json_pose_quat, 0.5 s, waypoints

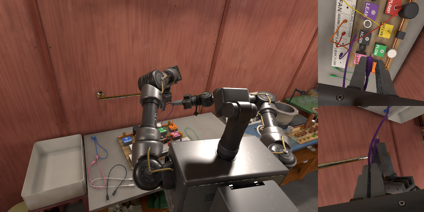R 624 17 355, 43 83 -36, -89 46 0, 3. L 638 84 316, 6 0 -100, 95 30 6, 18. Camera -329 333 922, 84 -19 -51, -18 -98 7
{"right": {"position": [0.624, 0.017, 0.355], "rotation": [0.484, -0.429, 0.704, 0.292], "gripper": 0.003}, "left": {"position": [0.638, 0.084, 0.316], "rotation": [0.023, 0.590, 0.807, 0.020], "gripper": 0.018}}

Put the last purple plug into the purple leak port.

{"right": {"gripper": 0.043}, "left": {"position": [0.638, 0.084, 0.315], "gripper": 0.000}}
